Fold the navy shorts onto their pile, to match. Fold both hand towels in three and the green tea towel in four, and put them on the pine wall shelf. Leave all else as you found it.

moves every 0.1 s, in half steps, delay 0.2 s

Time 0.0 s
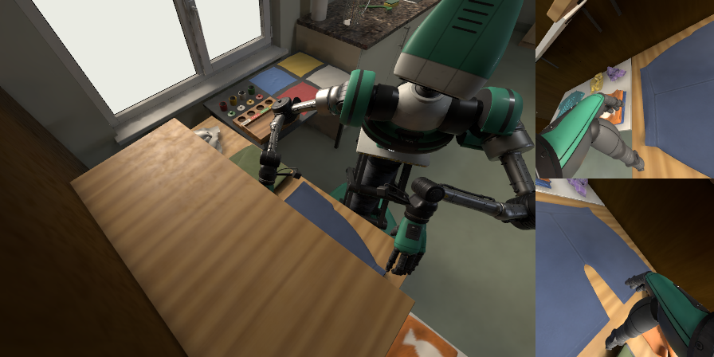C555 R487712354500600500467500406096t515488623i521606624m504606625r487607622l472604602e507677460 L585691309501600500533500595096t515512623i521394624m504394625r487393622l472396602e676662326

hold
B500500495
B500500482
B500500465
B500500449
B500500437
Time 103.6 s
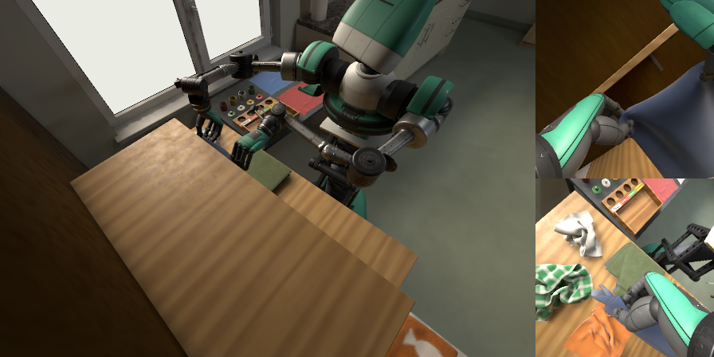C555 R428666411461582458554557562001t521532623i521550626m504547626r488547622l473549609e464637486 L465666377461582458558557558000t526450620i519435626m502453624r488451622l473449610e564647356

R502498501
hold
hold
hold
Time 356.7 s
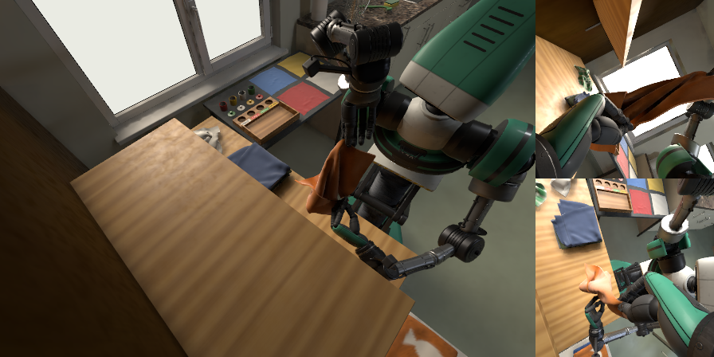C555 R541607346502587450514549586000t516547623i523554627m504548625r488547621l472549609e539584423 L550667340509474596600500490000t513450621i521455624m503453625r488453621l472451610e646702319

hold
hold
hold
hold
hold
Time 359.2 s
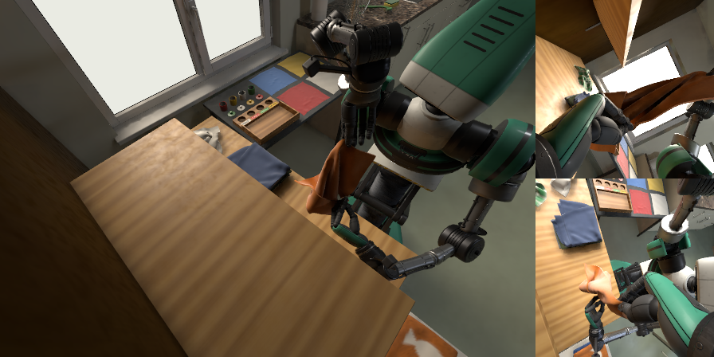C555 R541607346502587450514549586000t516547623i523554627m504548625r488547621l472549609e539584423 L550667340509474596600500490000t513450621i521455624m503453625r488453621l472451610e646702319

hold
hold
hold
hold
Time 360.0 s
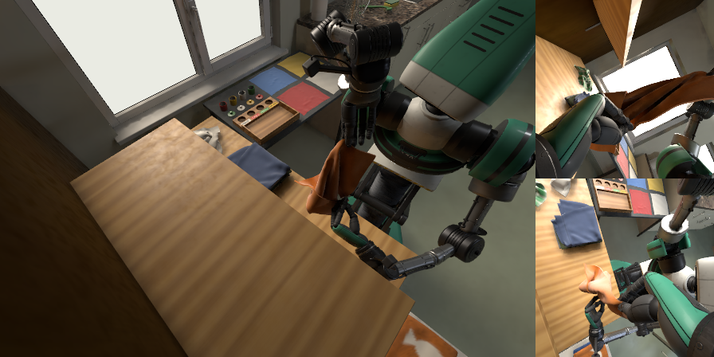C555 R541607346502587450514549586000t516547623i523554627m504548625r488547621l472549609e539584423 L550667340509474596600500490000t513450621i521455624m503453625r488453621l472451610e646702319

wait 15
L504500491497498503500t507471482i497518490m502510494r499498501l500498500
L506500479495496507500t504491494i499501498m501498498r499491501l499491501
L511500464491492514500t502518503i500483502m500480503r499481501l499480501
L515500454489490517500t501530504i501476502m499479501r500478501l500478500
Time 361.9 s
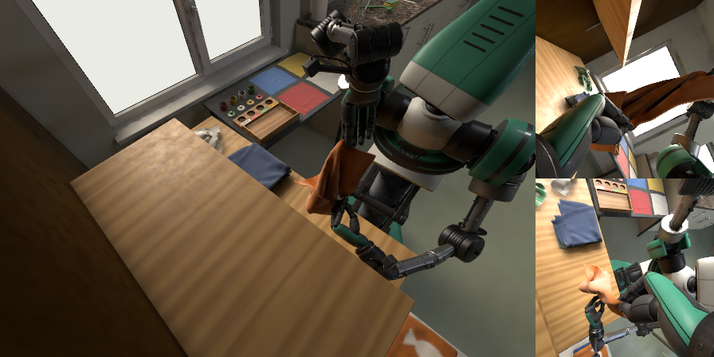C555 R541607346502587450514549586000t516547623i523554627m504548625r488547621l472549609e539584423 L550667339509475596600501491000t513450621i521455624m503452625r487452622l472450610e646702319

L517500449485486522500t502530505i502477502r501485500l501485499
L518498451485484524500t502520502i499483500m501488499r501490499l501493499
L518496462484482526500l501495499
L520496475486482527500
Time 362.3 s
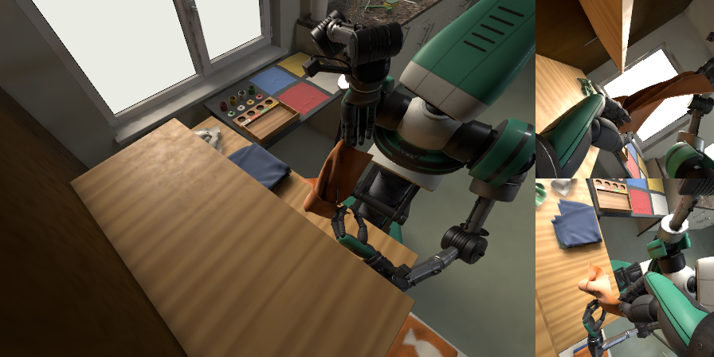C555 R541607346502587450514549586000t516547623i523554627m504548625r488547621l472549609e539584423 L553668328502486599599516500032t515478625i523430626m503430626r488430622l472428610e648702317

L520494486485484529500i500499500m500499500
L521492489485484529500
L521486491483484528500
L521486491485482529500
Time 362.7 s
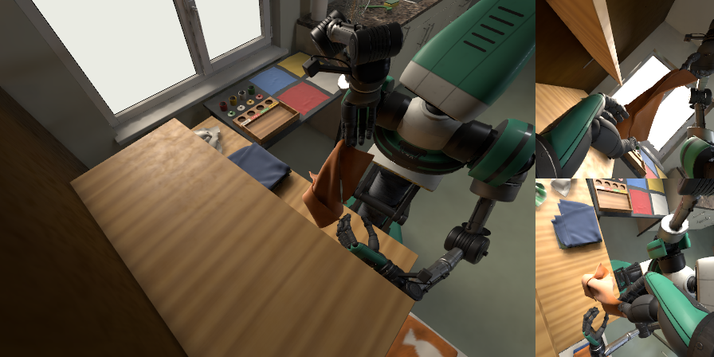C555 R541607346502587450514549586000t516547623i523554627m504548625r488547621l472549609e539584423 L557667324492496600593535509038t515479624i521427625m504427625r488427622l472424609e651704319

L520482492485484529500
L520480492485484529500e514510507
L519478494485484529500e514508507
L521480495486482527500
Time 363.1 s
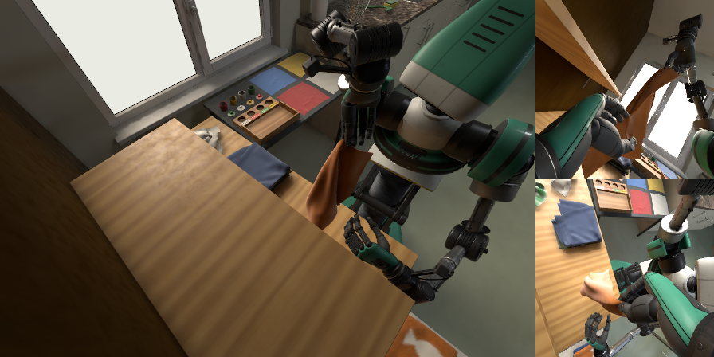C555 R541607346502587450514549586000t516547623i523554627m504548625r488547621l472549609e539584423 L560664322482504598584552513038t515480624i521427625m504427625r488427622l473424609e654706321

L520476497485482529500
L520476499485484529500
L519474501485484529500
L517474500485484529500
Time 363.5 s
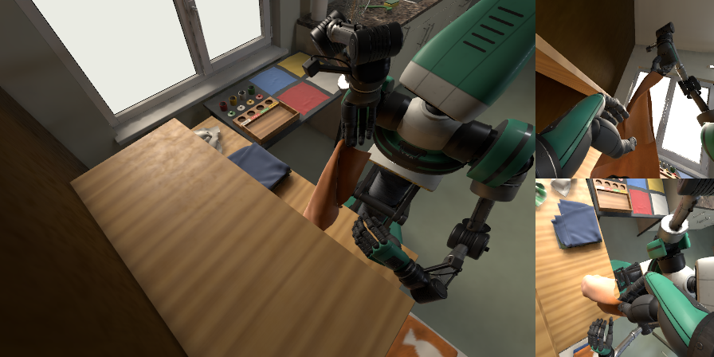C555 R541607346502587450514549586000t516547623i523554627m504548625r488547621l472549609e539584423 L563660321468510594570569516038t515480624i521427625m504427625r488427622l473424609e656708324

L517474500485484529500
L518472503485484529500
L518472503486484527500
L516474504485484529500e505506508
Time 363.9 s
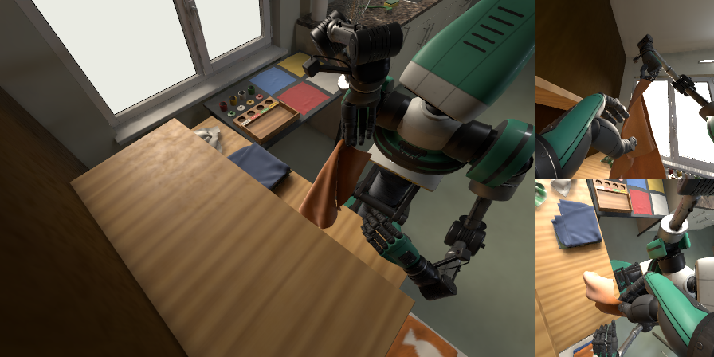C555 R541607346502587450514549586000t516547623i523554627m504548625r488547621l472549609e539584423 L566655321455512589553584515038t515480624i521427625m504427625r488427622l472424609e656710327

L516476504485482529500e514502503
L515476506485482529500e508504507
L515474506485484529500e497506514
L512476507485484529500e498506510
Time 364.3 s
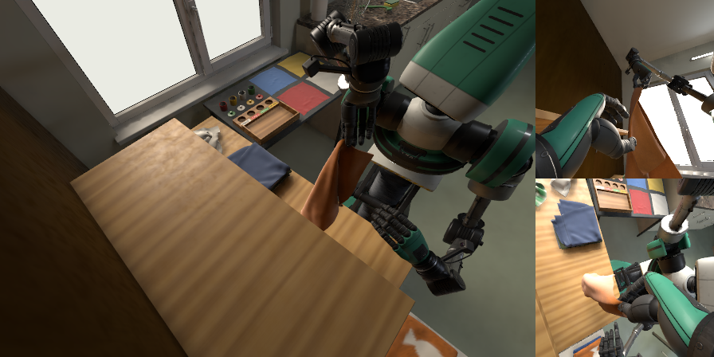C555 R541607346502587450514549586000t516547623i523554627m504548625r488547621l472549609e539584423 L569650321442512581534594511038t515480624i521427625m504427625r488427622l472424609e657711329

L511478506485484529500e507502503
L510480508486484527500e513500499
L510480508482484525500e510498495
L508482507478486524500e500498496
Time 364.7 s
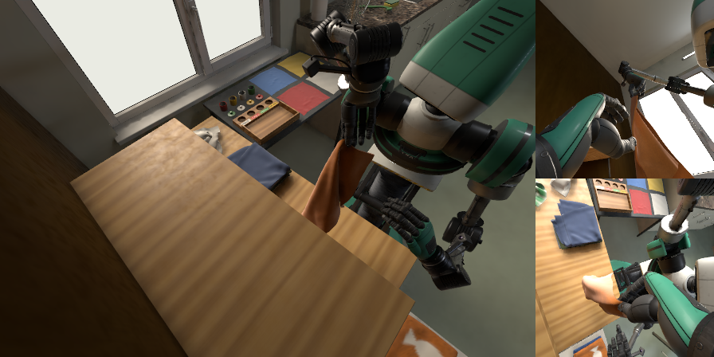C555 R541607346502587450514549586000t516547623i523554627m504548625r488547621l472549609e539584423 L571645322432507573513599503038t515480624i521427625m504427625r488427622l472424609e658711330

L508482507475490522500e489494489
L505482508471492519500
L505482508470492519500
L508480507470492519500
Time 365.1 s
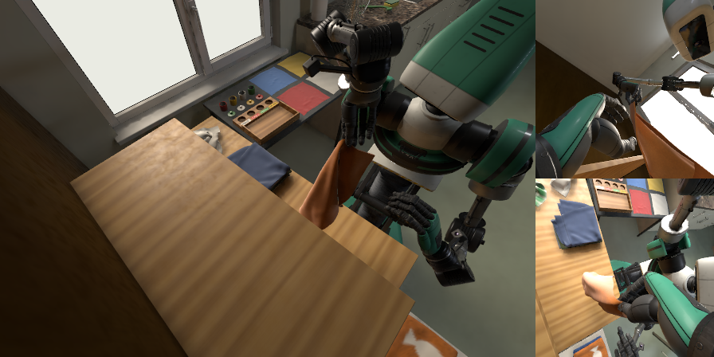C555 R541607346502587450514549586000t516547623i523554627m504548625r488547621l472549609e539584423 L573641324424506565497599487038t515480624i521427625m504427625r488427622l472424609e657710328

L507482509470492517500
L507482509468492516500
L505482508468492518500
L505482508470492519500
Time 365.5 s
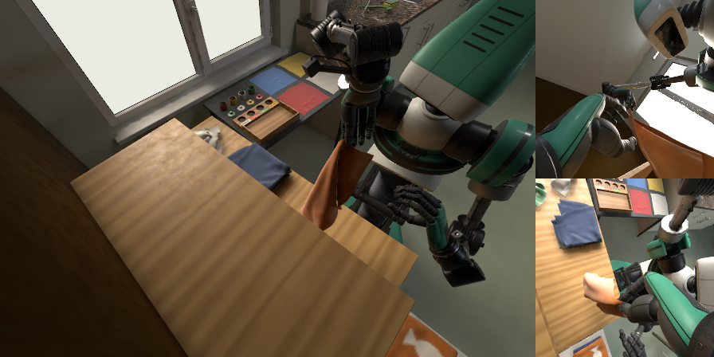C555 R541607346502587450514549586000t516547623i523554627m504548625r488547621l472549609e539584423 L573638325420510559487593466038t515480624i521427625m504427625r488427622l472424609e654708325

L505484508470492517500
L507484511470492517500
L507484511468492518500
L505484510470492519500
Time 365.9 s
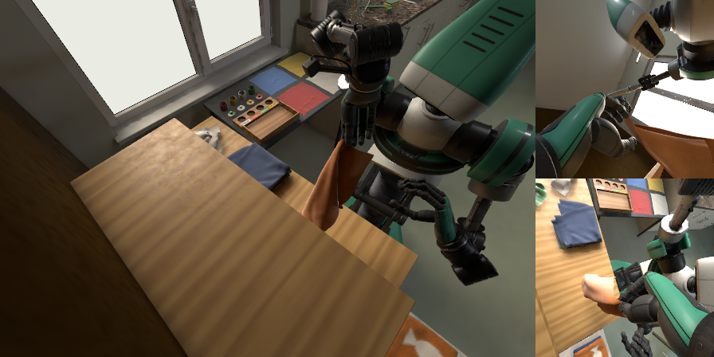C555 R541607346502587450514549586000t516547623i523554627m504548625r488547621l472549609e539584423 L574635326415512551479581445038t515480624i521427625m504427625r488427622l472424609e652706321

L505484510470492519500
L505484510470492517500
L504484512468492516500e498482478
L504484512468492516500
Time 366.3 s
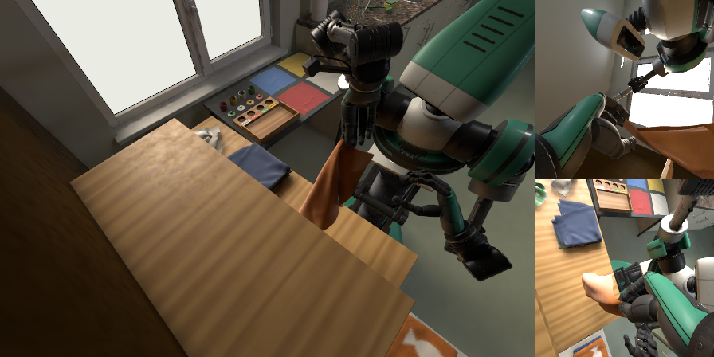C555 R541607346502587450514549586000t516547623i523554627m504548625r488547621l472549609e539584423 L575631328411511544473564428038t515480624i521427625m504427625r488427622l472424609e650703318

L504484512470492519500
L502486511470492519500
L501486513470492519500
L501486515470492517500
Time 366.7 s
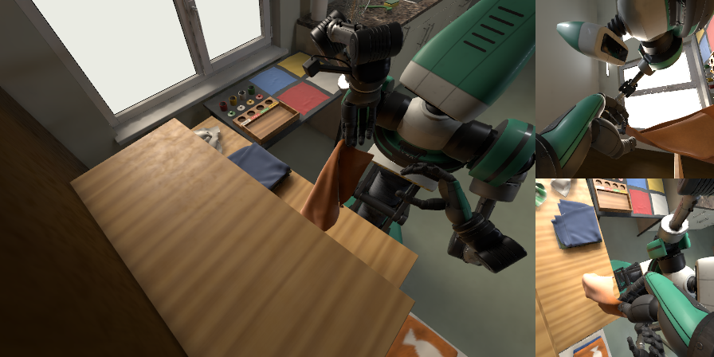C555 R541607346502587450514549586000t516547623i523554627m504548625r488547621l472549609e539584423 L576628330407509536471543415038t515480624i521427625m504427625r488427622l473424609e649700315

L501486515470492517500
L501488515470492517500
L501488515473494515500
L500490513475494514500
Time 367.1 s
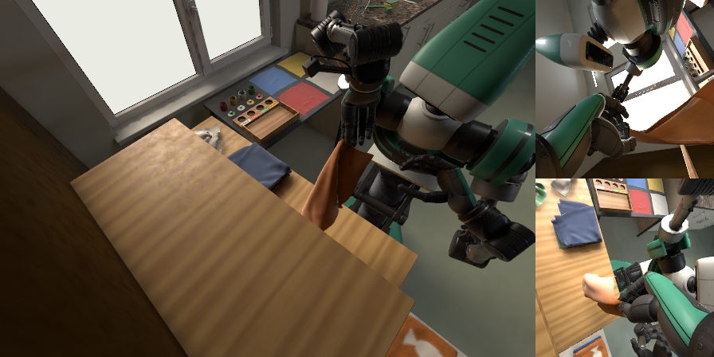C555 R541607346502587450514549586000t516547623i523554627m504548625r488547621l472549609e539584423 L576625333404504529472517405038t515480624i521427625m504427625r488427622l472424609e647697312

L499492508481496510500
L500494506486496508500
hold
hold
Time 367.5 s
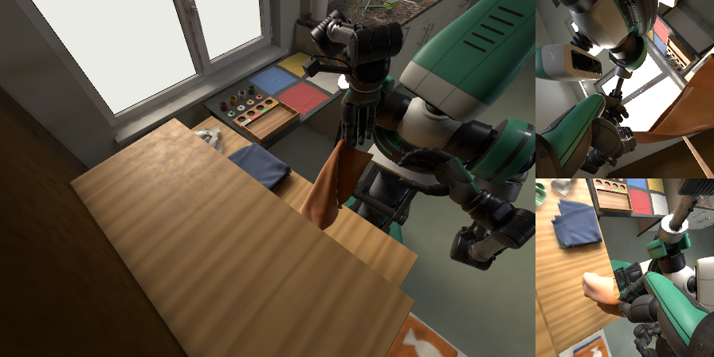C555 R541607346502587450514549586000t516547623i523554627m504548625r488547621l472549609e539584423 L575624335403501526474502403038t515480624i521427625m504427625r488427622l472424609e646695310

hold
hold
hold
hold
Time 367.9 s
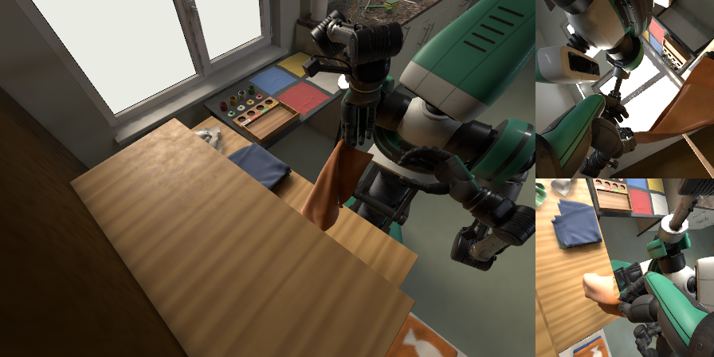C555 R541607346502587450514549586000t516547623i523554627m504548625r488547621l472549609e539584423 L575623335403500525475500403038t515480624i521427625m504427625r488427622l472424609e647695310

hold
hold
hold
hold
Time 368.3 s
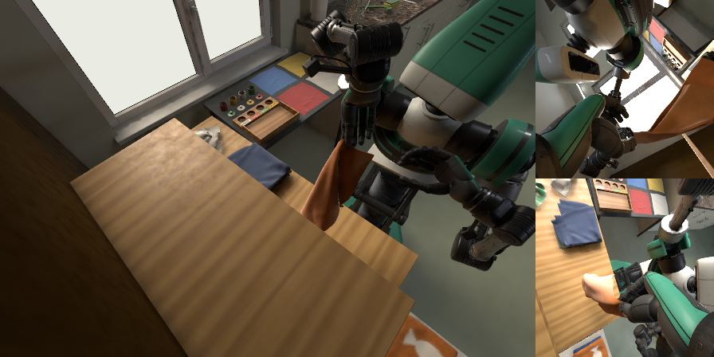C555 R541607346502587450514549586000t516547623i523554627m504548625r488547621l472549609e539584423 L575623335403500525475501403038t515480624i521427625m504427625r488427622l472424609e646695310

hold
hold
hold
hold
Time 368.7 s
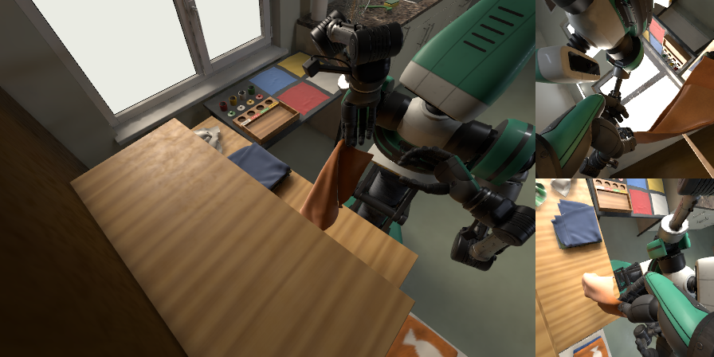C555 R541607346502587450514549586000t516547623i523554627m504548625r488547621l472549609e539584423 L575623335403500525475501403038t515480624i521427625m504427625r488427622l472424609e646695310

hold
hold
hold
hold
hold
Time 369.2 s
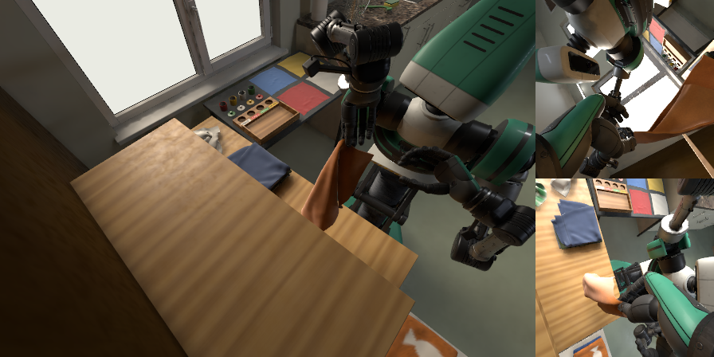C555 R541607346502587450514549586000t516547623i523554627m504548625r488547621l472549609e539584423 L575623335403500525475501403038t515480624i521427625m504427625r488427622l472424609e646695310

hold
hold
hold
hold
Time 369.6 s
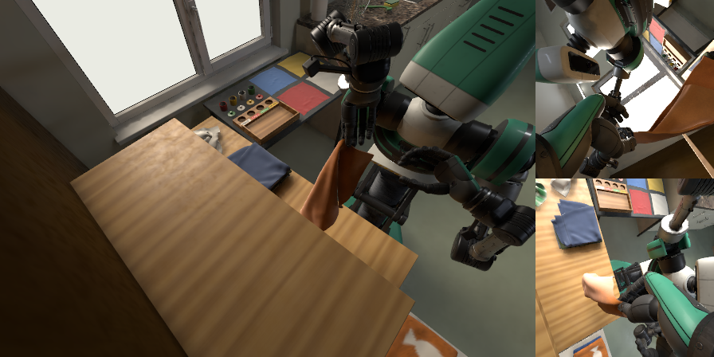C555 R541607346502587450514549586000t516547623i523554627m504548625r488547621l472549609e539584423 L575623335403500525475501403038t515480624i521427625m504427625r488427622l472424609e646695310

L497500503497498501500t500496500i500503500m500504500r500504500l500504500
L494502504496496505500i500504500
L489502507495492509500l500504500
L486504508494490511500t500493499i500503500
L484504509491488512500t500499500i500501500
L483504511491486514500t500495499i500502500m500502499
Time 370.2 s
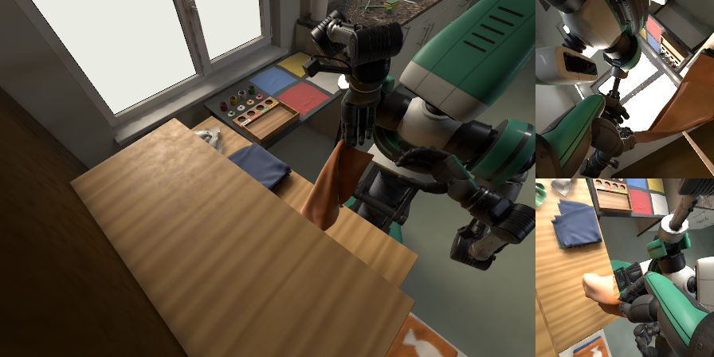C555 R541607346502587450514549586000t516547623i523554627m504548625r488547621l472549609e539584423 L573624336402496520480496402029t515475624i521431625m504431625r488430622l472428609e647696311

L481504510491484514500t500502501i500500501m500501500
L479506509491484514500
L479506511490486515500i500499500m500499500
L481506512490486515500
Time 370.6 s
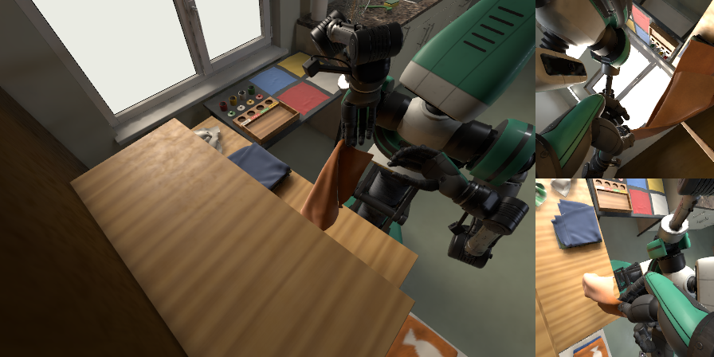C555 R541607346502587450514549586000t516547623i523554627m504548625r488547621l472549609e539584423 L570624337401489512490489401026t515473624i521432626m504432625r488430622l472429609e647699314

L481504512490484515500
L479506509491484514500
L481506510491484514500
L481508512491486514500
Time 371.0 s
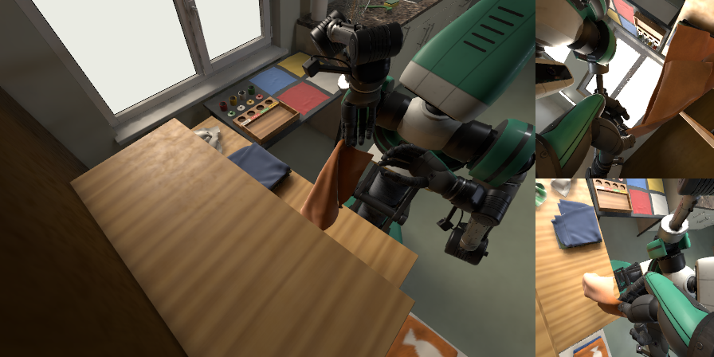C555 R541607346502587450514549586000t516547623i523554627m504548625r488547621l472549609e539584423 L565625339403478501503480402029t515475625i521431625m504431625r488430622l472429609e648702318

L481506512490486515500
L478504509491486514500
L478500507494488511500
L477498504
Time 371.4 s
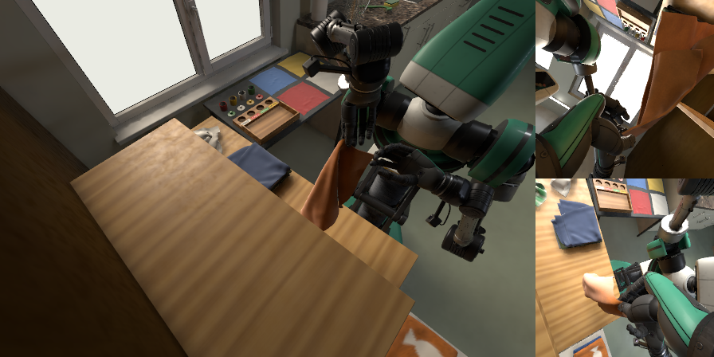C555 R541607346502587450514549586000t516547623i523554627m504548625r488547621l472549609e539584423 L561626341405469494514476404029t515475625i521431625m504431625r488430622l472429609e649705321

L474494501499498502500e493488485
L472488496e495476468
L473484492e490476469
L476484491
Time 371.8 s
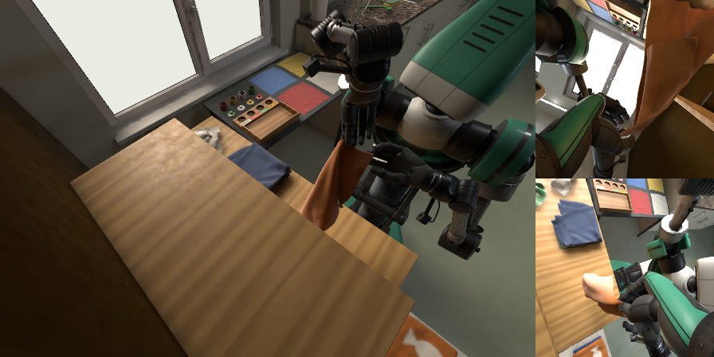C555 R541607346502587450514549586000t516547623i523554627m504548625r488547621l472549609e539584423 L556625341407465491519474405029t515475625i521431625m504431625r488430622l472429609e648703319

L479488494
L486490497
L494494498
hold
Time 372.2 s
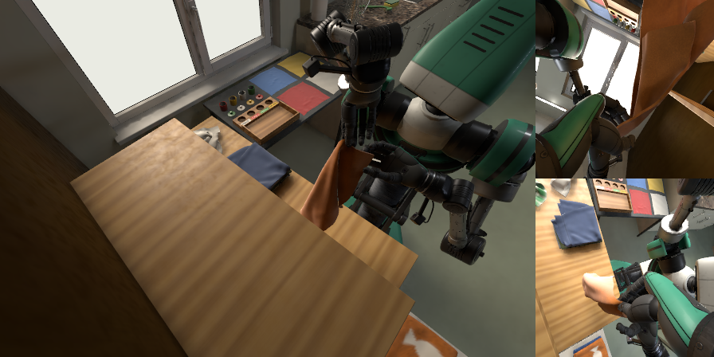C555 R541608346502587450514549586000t516547623i523554627m504548625r488547621l472549609e539584423 L551623339407465491519474405029t515475625i521431625m504431625r488430622l472429609e644700316

hold
hold
hold
hold
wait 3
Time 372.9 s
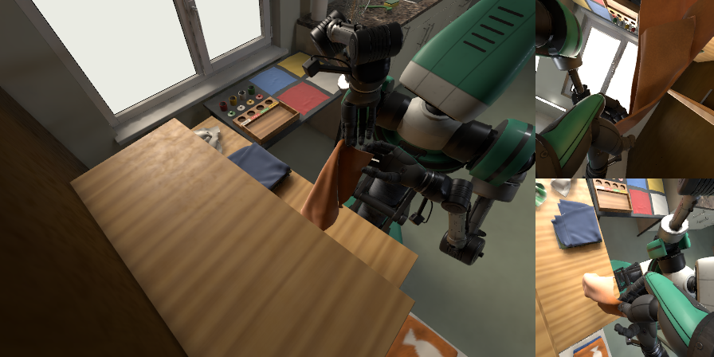C555 R541607346502587450514549586000t516547623i523554627m504548625r488547621l472549609e539584423 L551622339407465491519474405029t515475625i521431625m504431625r488430622l472429609e644699316

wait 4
Lt500494499i500505500m500504500r500505500l500505500
hold
L499500502t500494500i500505500m500504500r500505500l500505500
Li500505500m500504500r500505500l500505500
Lt500497500i500505500m500504500r500505500l500505500
L500498500t500496500i500505500m500504500r500505500l500505500
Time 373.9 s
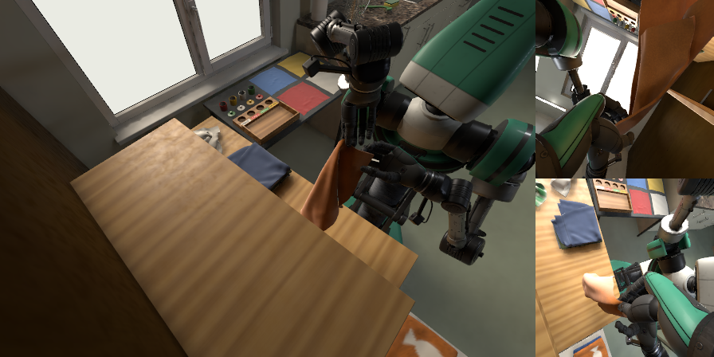C555 R541607346502587450514549586000t516547623i523554627m504548625r488547621l472549609e539584423 L551622339407465491519474405018t515469624i521437625m504436625r488436622l472435609e644700316

Lt500495500i500505500m500504500r500505500l500505500
Li500505500m500504500r500505500l500505500
Lt500495500i500505500m500504500r500505500l500505500
Lt500495500i500506500m500505500r500505500l500505500
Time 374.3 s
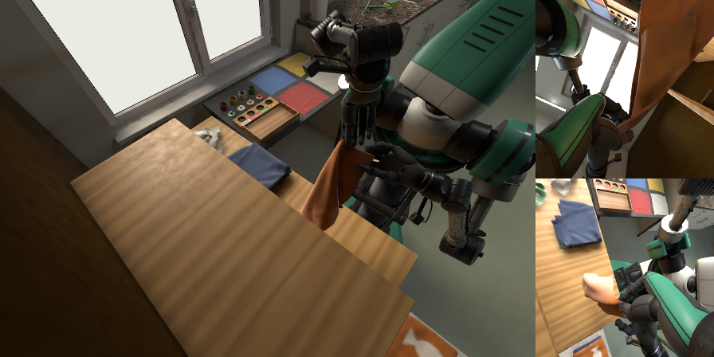C555 R541607346502587450514549586000t516547623i523554627m504548625r488547621l472549609e539584423 L551622339407465491519474405007t515464625i521443626m504441625r488443622l472441609e644699316

Lt500495500i500506500m500505500r500505500l500505500
Lt500495500i500507499m500505500r500506500l501505500
Lt500492499i500507498m500505500r500506500l501505500
Lm500505500
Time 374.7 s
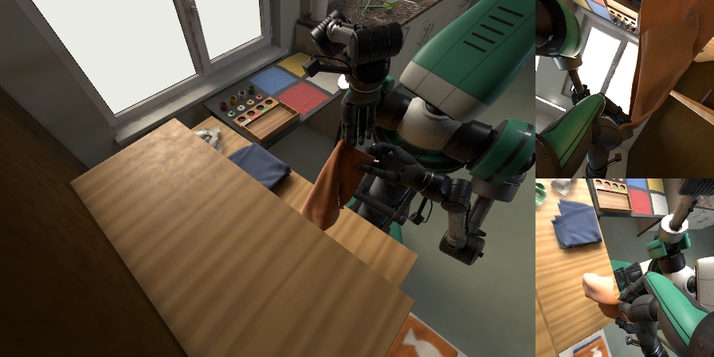C555 R541607346502587450514549586000t516547623i523554627m504548625r488547621l472549609e539584423 L551622339407465491519474405001t515462626i522447627m504446625r488449622l472447609e644699316

Lt500496499i499504499m500505500
Lt500488496i498508497m501503499l500501500
Lt503470487i497518493m501507496
Lt506455475i497526487m501511493
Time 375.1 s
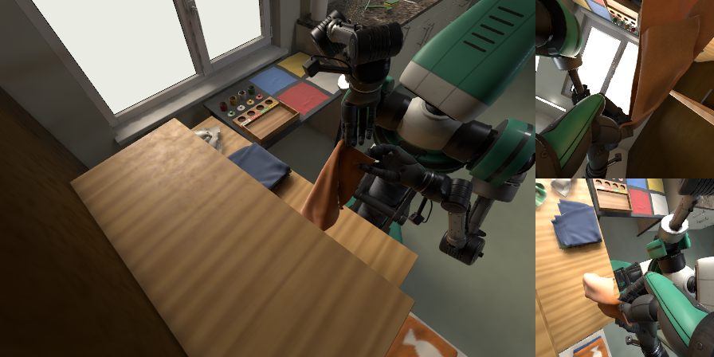C555 R541607346502587450514549586000t516547623i523554627m504548625r488547621l472549609e539584423 L551622339407465491519474405000t515462626i521448626m504450626r488453622l473451609e644699316

Lt507450470i497528485m501512492
hold
L501500503m503511494
hold
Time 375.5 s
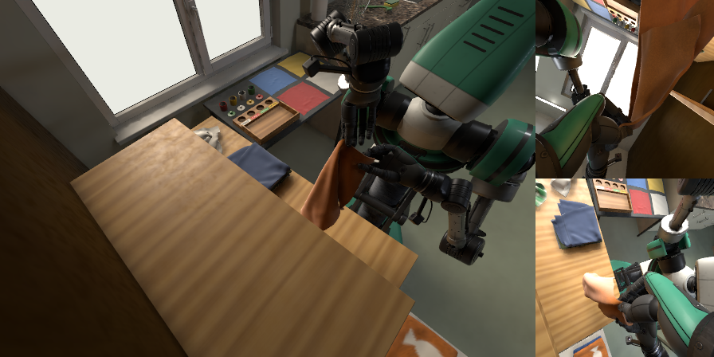C555 R541607346502587450514549586000t516547623i523554627m504548625r488547621l472549609e539584423 L551622339407465491519474405000t515459625i521448626m503450625r488453622l473451609e644699316

L499500502
L499500502t506454471m498512493
Li496528485
hold
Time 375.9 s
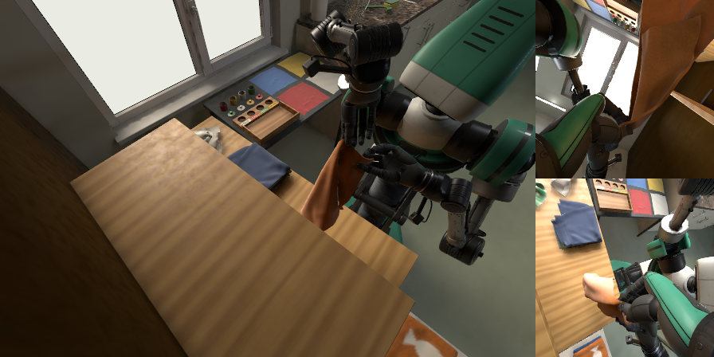C555 R541607346502587450514549586000t516547623i523554627m504548625r488547621l472549609e539584423 L551622340407465491519474405000t516459625i522448626m504450625r488453622l473451609e644699316

L499500502
hold
hold
hold
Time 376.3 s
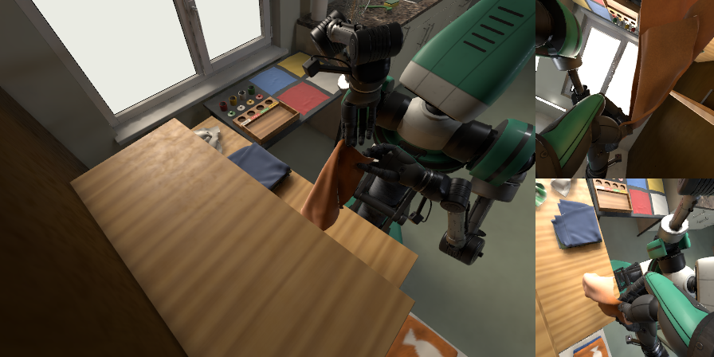C555 R541607346502587450514549586000t516547623i523554627m504548625r488547621l472549609e539584423 L551622340407465491519474405000t516458625i522448626m502451625r488453622l473451609e644699316

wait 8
Rt504533479i495473486m501490494r500502500l500502500
Rt501514492i498490496m500501498r499509501l499507501
Rt499489500i498506498m500511500r500516501l499517501
Rt497480501i498513499m499515500r500519501l500518500
Rt497477502i498515498m499518501r501512499
Ri498511499m499513501r500506499l501506499
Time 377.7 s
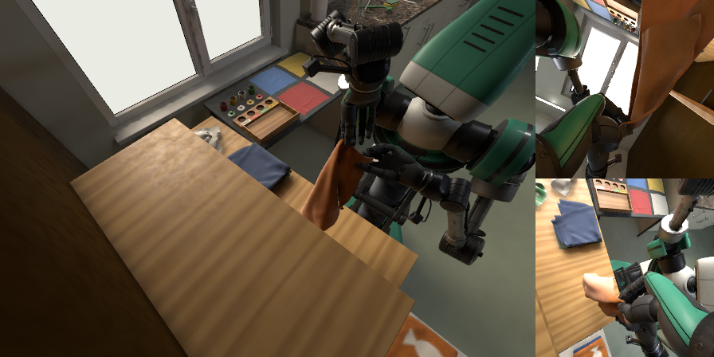C555 R541607346502587450514549586000t517543622i522559627m504553624r487558622l471560610e539584423 L551622340407465491519474405000t516458625i522448626m502451625r488453622l473451609e644699316

Rt500495501i499502499m499506501
Rt500501500i500497500m500501501l501501500
hold
hold
